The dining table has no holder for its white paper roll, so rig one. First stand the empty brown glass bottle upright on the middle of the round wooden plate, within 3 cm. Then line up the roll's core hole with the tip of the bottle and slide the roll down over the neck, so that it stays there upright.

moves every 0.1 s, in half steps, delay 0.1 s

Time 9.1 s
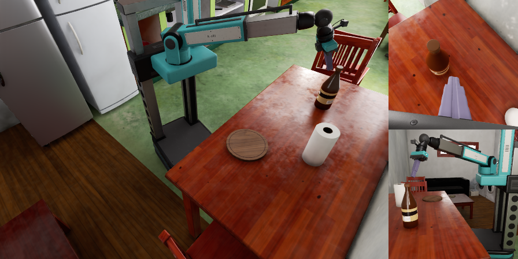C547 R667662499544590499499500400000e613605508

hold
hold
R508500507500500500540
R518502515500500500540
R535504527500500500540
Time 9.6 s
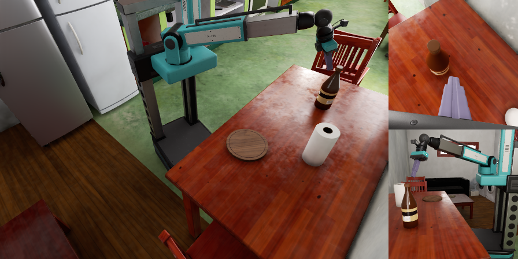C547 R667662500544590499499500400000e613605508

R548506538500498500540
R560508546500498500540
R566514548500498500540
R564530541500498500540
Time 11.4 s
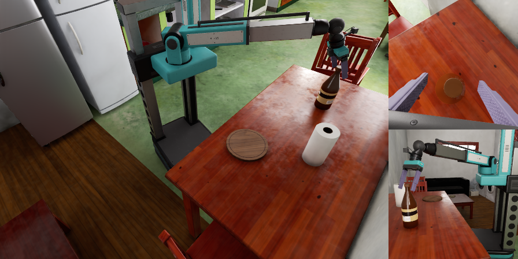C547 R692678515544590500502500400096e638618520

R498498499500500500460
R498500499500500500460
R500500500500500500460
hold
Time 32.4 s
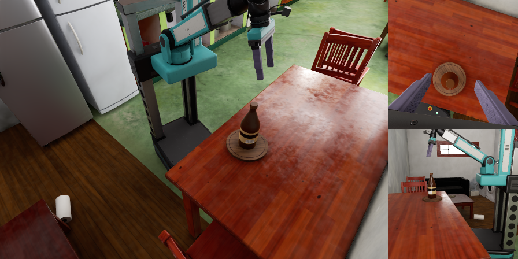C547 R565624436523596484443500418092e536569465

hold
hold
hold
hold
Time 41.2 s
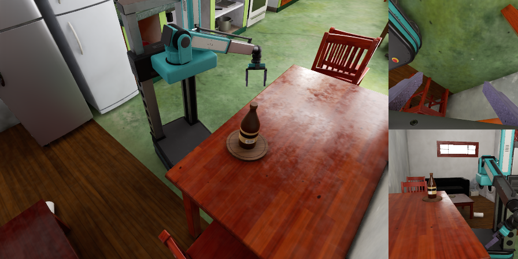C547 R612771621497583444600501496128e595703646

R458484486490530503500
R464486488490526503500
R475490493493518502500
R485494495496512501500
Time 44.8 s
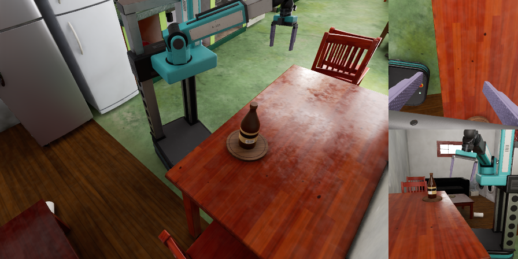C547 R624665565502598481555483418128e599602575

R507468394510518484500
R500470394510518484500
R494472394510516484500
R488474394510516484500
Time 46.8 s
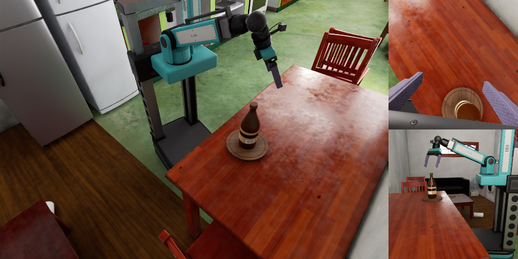C547 R585648463543590502505499400128e538595477

R430544427
R437560436497502501500
R446570448
R464568464
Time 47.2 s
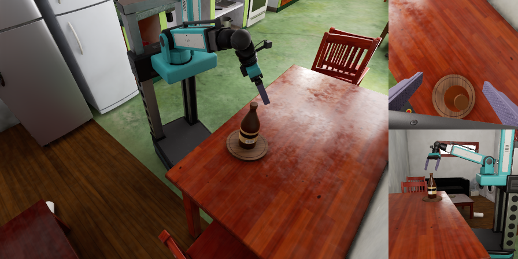C547 R569659445544590502504500400128e525603464

R477558480
R489542490
R495528496
hold
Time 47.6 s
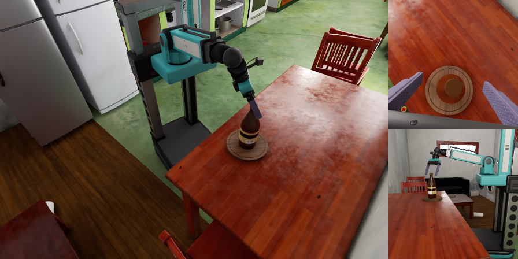C547 R563671440544590501503500400128e521614461

R498504499
R500500500
hold
R500500500500500500460
R500500500500500500460
R500500500500500500460
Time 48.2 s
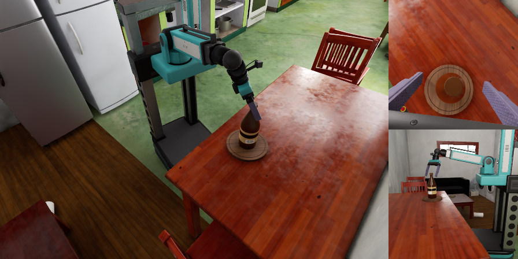C547 R563673440544590501503500400128e520615461

hold
R500500500500500500460
R500498500500500500460
R500498500500500500460
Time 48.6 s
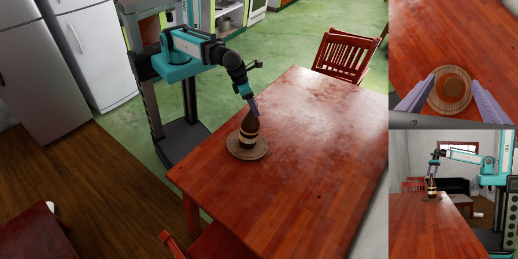C547 R563673440544590501503500400071e520615461

R500500500500500500460
R500500500502500501467
hold
R500500500500500500500
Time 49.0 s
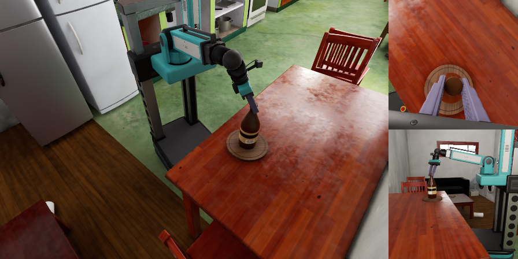C547 R563673440544590501503500400033e521615461

hold
hold
R498490499
R494476498
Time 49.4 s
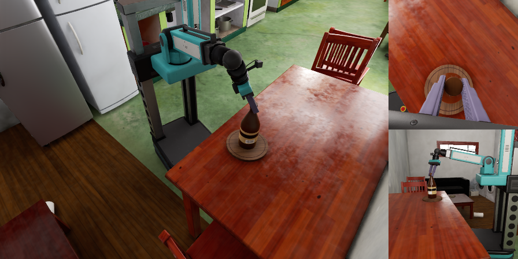C547 R563673440544590501503500400033e521615461

R477456492
R455446484
R428446475500502500500
R410452467500506500500
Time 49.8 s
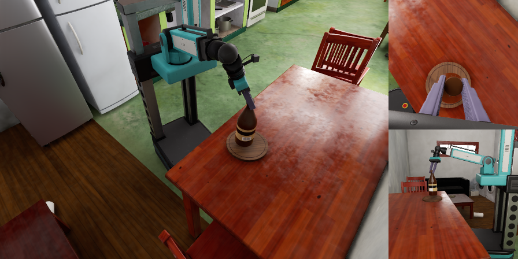C547 R556664437544590501503500400033e517609459

R399466463498508499500
R395478462498510499500
R394484463500512500500
R395488462500512500500
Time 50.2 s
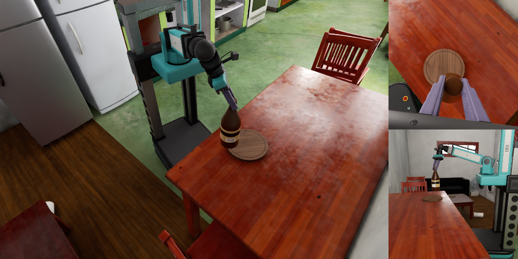C547 R537658430544590499498500400033e500603454

R393492461500512500500
R393496461499512502500
R393496461499514502500
R393496461500516500500
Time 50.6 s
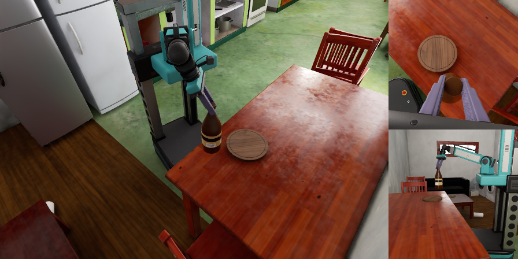C547 R511657421544590495488500401033e481602449

R393496461500516500500
R393498461499516502500
R393496461499516502500
R393496461500518500500
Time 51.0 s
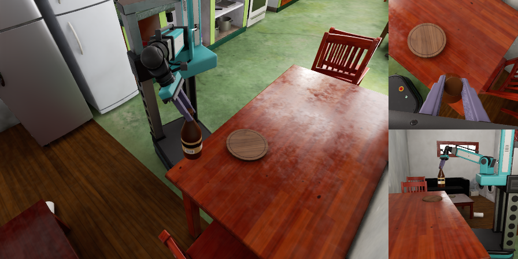C547 R488657412543590489476500403033e463601444

R392496463500518500500
R391496467499518502500
R389496472499520502500
R390496477500520500500
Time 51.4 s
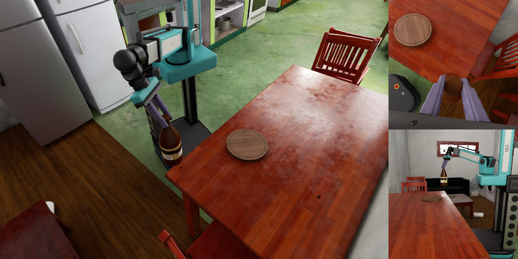C547 R465657405541590484463500407033e444601440

R388496482500520500500
R388496489500520500500
R387496497500520500500
R387496503499520502500
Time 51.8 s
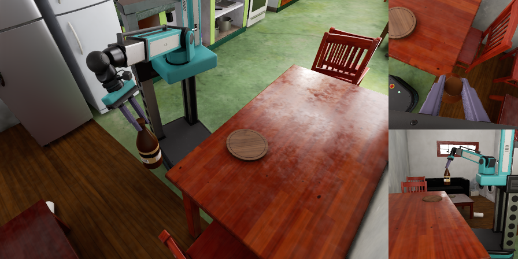C547 R441657401538590478450500414033e425601439

R387496510499520502500
R387496514500520500500
R389496521502520501500
R391496528502520501500
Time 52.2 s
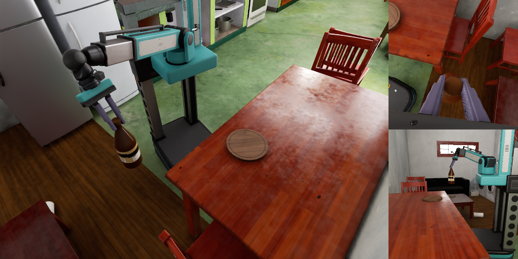C547 R416657403535590472437500422033e406600443

R393496535500520500500
R393496539500518500500
R396496544499518502500
R398498550499518502500
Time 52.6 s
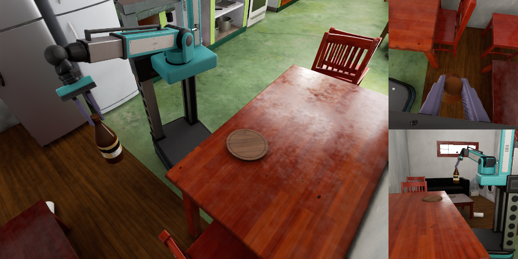C547 R393656411531590468427501432033e389600451

R400498552500518500500
R400496552502518501500
R400496552502518501500
R399496554500518500500
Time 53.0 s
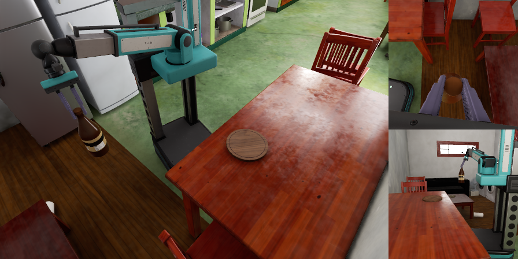C547 R371656421526590464418500442033e373600462

R399496554500516500500
R399498554499516502500
R401498553499516502500
R401496553500514500500
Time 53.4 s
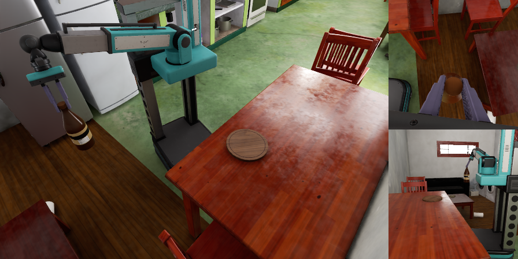C547 R349657433521590461412500453033e356600473

R400496552502512501500
R399496554502512501500
R401496555500512500500
R401496555500510500500
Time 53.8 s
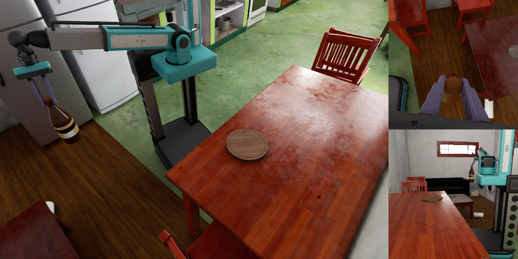C547 R327657444517590460408500461033e339599483

R401496553499510502500
R404496551499508502500
R414496547500506500500
R427496540
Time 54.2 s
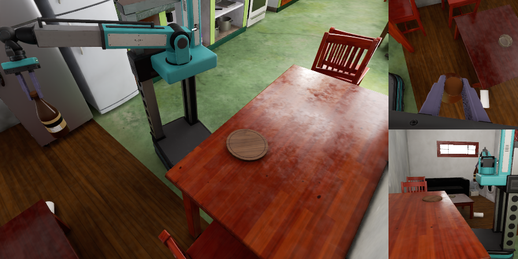C547 R306657455514590458406500467033e321599493

R450496527
R471496517
R489496507
hold
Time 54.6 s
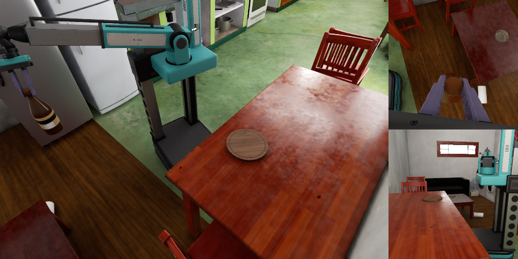C547 R296657461514590459405500468033e310599498

R502496501
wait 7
R502500501
R502508501e503508499
R502516501e501518498
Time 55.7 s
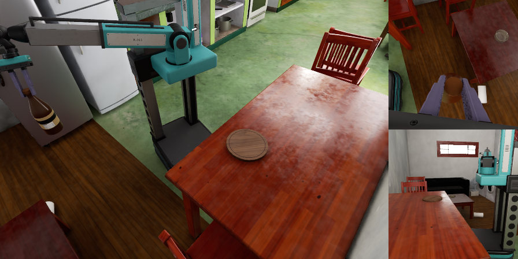C547 R297657461514590459405500468033e310599498

R500522500e500524500
R500526500e500530500
R500534500e500534500
R502538501e502538501
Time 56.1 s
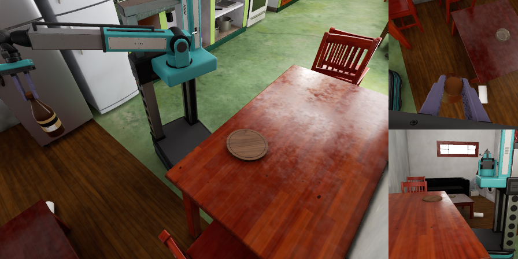C547 R297663461514590459405500468033e310605498

R502546501e502546501
R502546501e500548500
R500542500e500544500
R500540500e500542500
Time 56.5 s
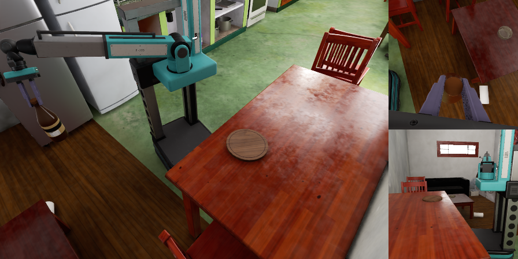C547 R297673461514590459405500468033e310615498

R500542500e499542502
R500536500e499538502
R501536503e501536503
R501534503e501536503
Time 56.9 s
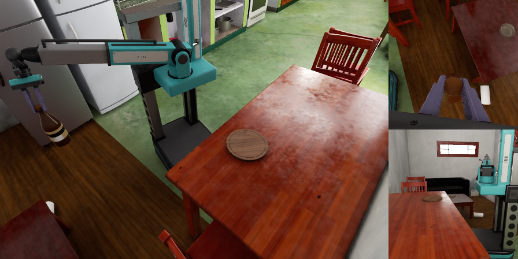C547 R297683460514590459405500468033e310625498

R500536500e500538500
R500538500e500540500
R502540501e502542501
R502542501e502544501
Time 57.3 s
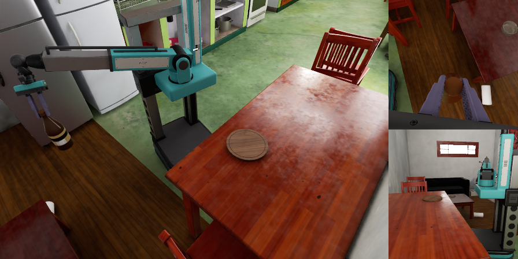C547 R297691461514590459405500468033e310634498

R500544500e500544500
R500540500e500542500
R502540501e501542503
R502538501e502540501
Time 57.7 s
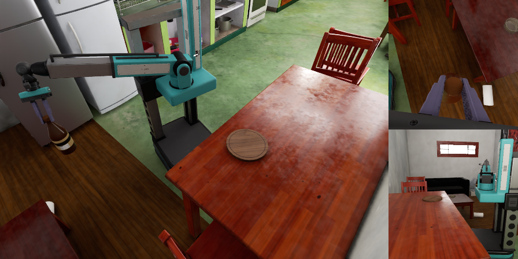C547 R297700460514590459405500468033e310644498

R500540500e500542500
R500542500e499542502
R501536503e501538503
R501536503e501538503
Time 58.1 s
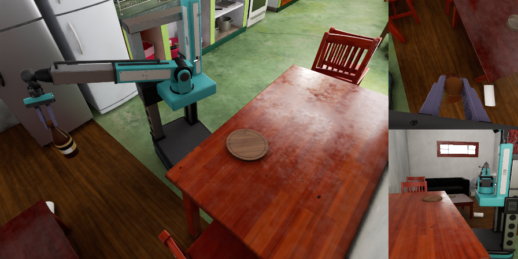C547 R297711460514590459405500468033e310653498

R500540500e500542500
R500544500e500544500
R500538500e500540500
R502540501e500542500
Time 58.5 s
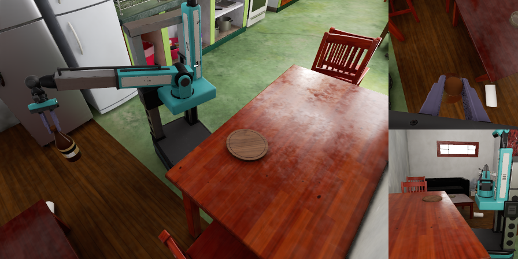C547 R297721461514590459405500468033e310663498

R500536500e500536500
R500530500e500530500
R500524500e500526500
R502532501e502534501
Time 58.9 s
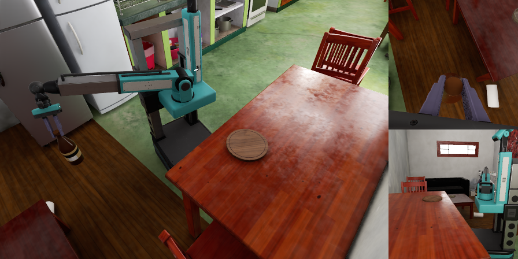C547 R297728460514590459405500468033e310671498

R502540501e501542503
R499542502e499542502
R499534502e499534502
R500526500e500528500
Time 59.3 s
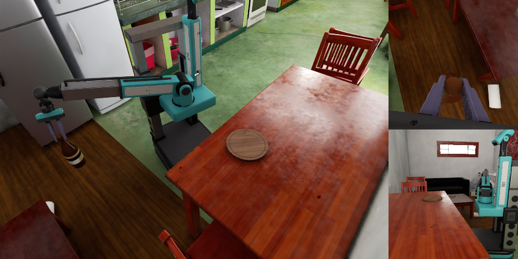C547 R297738461514590459405500468033e310680498

R502534501e502536501
R502540501e499544502
R500542500e500544500
R500538500e500540500
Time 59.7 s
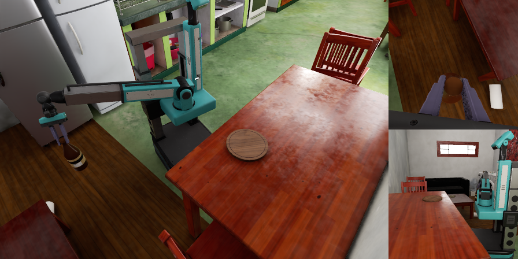C547 R297746461514590459405500468033e310688498

R500534500e500536500
R500526500e499528502
R500518500
R502514501e502514501
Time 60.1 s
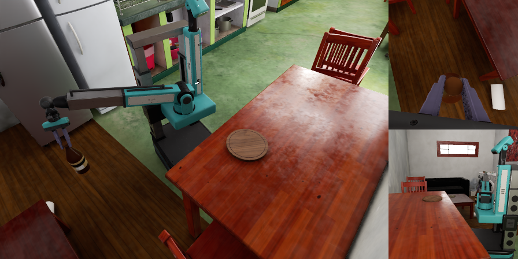C547 R297753461514590459405500468033e310696498

R502508501e501510503
R499504502e499504502
hold
hold
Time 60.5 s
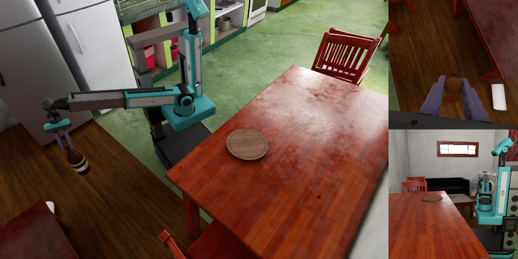C547 R297757461515590459405500468033e310699498

R502500501
hold
hold
R500502500
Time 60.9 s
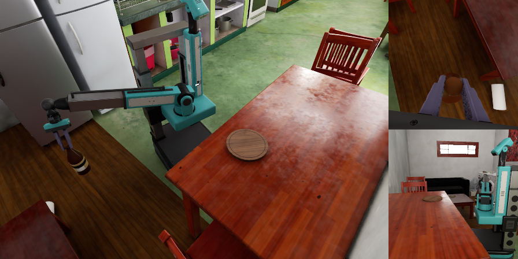C547 R297756461514590459405500468033e310699498

R500510500e500512500
R500522500
R502530501e502530501
R500538500e501538503
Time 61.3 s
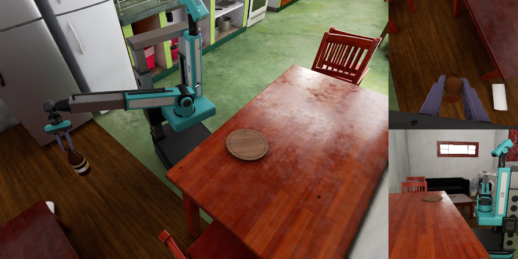C547 R297760460514590459405500468033e310702498

R499548502e499548502
R500544500e499544502
R502538501e502538501
R502528501e502530501
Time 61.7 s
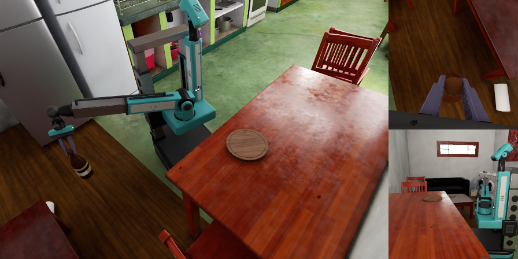C547 R297771461514590459405500468033e310712498

R499534502e500536500
R500538500e500540500
R500540500e500542500
R500538500e500540500
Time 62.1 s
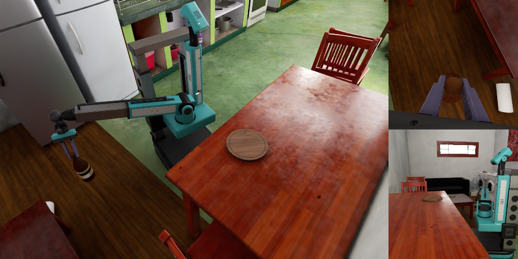C547 R297778461514590459405500468033e310720498

R499544502e499546502
R500544500e501546503
R500542500e502544501
R502540501e502542501
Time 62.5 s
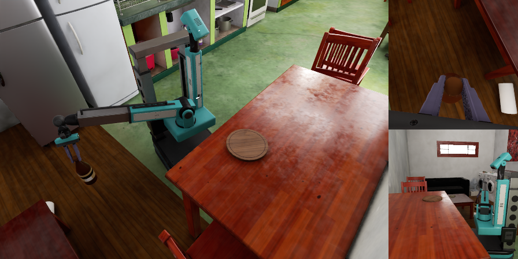C547 R297789460514590459405500468033e310730498

R502540501e502542501
R500542500e500544500
R500542500e500544500
R499542502e499544502
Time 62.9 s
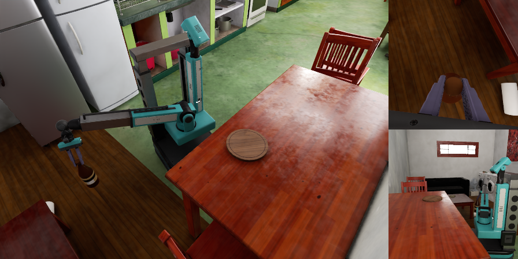C547 R297799460514590459405500468033e310740498

R499542502e499544502
R500540500e500542500
R502540501e502542501
R502538501e502540501
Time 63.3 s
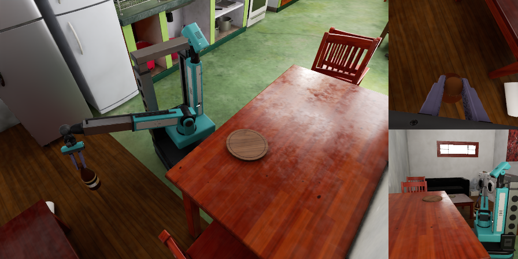C547 R297809460514590459405500468033e310750498

R500532500e500534500
R500520500e498524499
R500510500
hold
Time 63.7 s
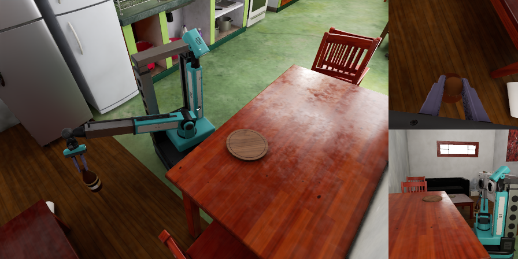C547 R297816461514590459405500468033e310758498

hold
hold
R496504501499500502500
R492512499499500504500
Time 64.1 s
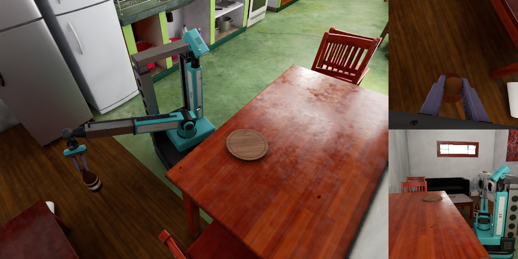C547 R297816460514590459405500468033e310758498

R486526497497500508500
R479540493495500513500
R469556491495502521500
R463564489493502527500
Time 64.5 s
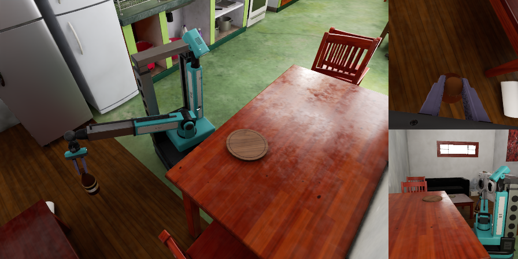C547 R293824459507589456406491468033e311764499

R463564489491500531500
R465560490489500532500
R465554490488502534500
R467550491490502535500
